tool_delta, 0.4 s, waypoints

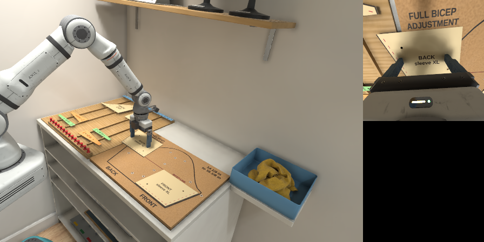R -137 634 1002, 0 100 0, 75 0 -66, 110. Base. Camera 665, 5 45 89, 99 -10 0

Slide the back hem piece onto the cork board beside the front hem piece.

R476524503499500500500 B500500500
